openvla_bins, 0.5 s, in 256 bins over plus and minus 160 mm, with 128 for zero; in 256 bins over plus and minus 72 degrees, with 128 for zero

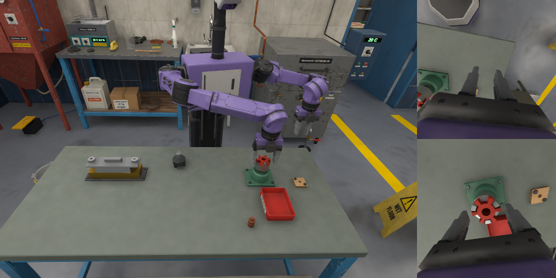R 226 87 917, -3 80 60, 100 1 4, 78. L 428 -34 1035, -3 80 59, 100 1 3, 34. Base. Camera 722, 3 -80 -59

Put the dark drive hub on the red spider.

129 112 116 128 128 128 220 128 128 128 128 128 128 94 128 128 128
